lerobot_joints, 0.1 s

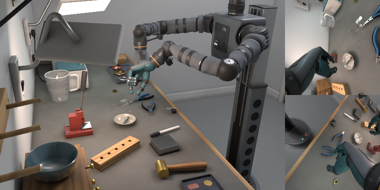R joints 80 35 -76 86 89 -86 -38, 459 -121 105, -2 -39 -92, 3 92 -39, 23, tips 15 20 125, 15 73 126, 6 44 74, -10 40 66, -21 39 59. L joints 72 36 -72 99 36 -71 9, 574 121 136, 38 42 -82, -74 67 0, 5, tips 15 -32 124, 15 -61 126, 6 -43 74, -10 -40 66, -21 -39 59. Torso joints 694. Camera 879 1182 617, -28 -87 -41, -95 30 0
{"right_j1.pos": 79.6, "right_j2.pos": 34.6, "right_j3.pos": -75.9, "right_j4.pos": 86.0, "right_j5.pos": 89.4, "right_j6.pos": -86.4, "right_j7.pos": -37.9, "right_grip.pos": 24, "right_thumb_x.pos": 14.9, "right_thumb_y.pos": 20.4, "right_thumb_z.pos": 124.6, "right_index_x.pos": 15.2, "right_index_y.pos": 73.4, "right_index_z.pos": 125.5, "right_middle_x.pos": 6.5, "right_middle_y.pos": 43.6, "right_middle_z.pos": 74.4, "right_ring_x.pos": -9.7, "right_ring_y.pos": 39.8, "right_ring_z.pos": 66.2, "right_little_x.pos": -21.5, "right_little_y.pos": 39.1, "right_little_z.pos": 59.4, "left_j1.pos": 72.2, "left_j2.pos": 35.5, "left_j3.pos": -71.9, "left_j4.pos": 98.7, "left_j5.pos": 35.8, "left_j6.pos": -71.2, "left_j7.pos": 9.2, "left_grip.pos": 6, "left_thumb_x.pos": 14.6, "left_thumb_y.pos": -32.0, "left_thumb_z.pos": 124.1, "left_index_x.pos": 15.4, "left_index_y.pos": -61.3, "left_index_z.pos": 125.7, "left_middle_x.pos": 6.1, "left_middle_y.pos": -43.4, "left_middle_z.pos": 74.3, "left_ring_x.pos": -9.8, "left_ring_y.pos": -40.2, "left_ring_z.pos": 65.9, "left_little_x.pos": -21.2, "left_little_y.pos": -39.0, "left_little_z.pos": 59.4, "t1.pos": 694.4}

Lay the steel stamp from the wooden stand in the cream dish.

{"done": true}
